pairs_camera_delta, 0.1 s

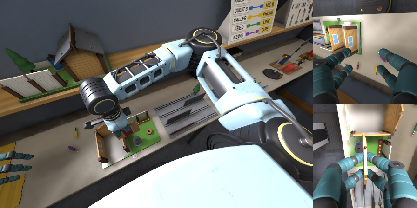R -140 96 434, -3 52 86, -44 -78 45, 0, tips 18 -7 130, 19 8 130, -19 8 130, -19 -7 130. L -456 214 350, 45 33 83, -78 60 18, 49, tips 19 33 131, 19 -33 131, -19 -33 131, -19 33 131. Base. Head -26 54. Camera 1412, 0 -58 -81

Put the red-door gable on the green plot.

R: position x=-47 y=+37 z=-28 rotation rx=-0.4 ry=-0.5 rz=+0.3 grip=+1 thumb thumb_x=+0 thumb_y=+21 thumb_z=-13 index index_x=+0 index_y=-32 index_z=-22 middle middle_x=+0 middle_y=-32 middle_z=-23 ring ring_x=+0 ring_y=+32 ring_z=-23 | L: position x=+0 y=+0 z=+0 rotation rx=+0.1 ry=+0.0 rz=+0.0 grip=+1 thumb thumb_x=+0 thumb_y=+0 thumb_z=+0 index index_x=+0 index_y=+0 index_z=+0 ring ring_x=+0 ring_y=+0 ring_z=+0 | base forward=+0 left=+0 turn_left=+0.0
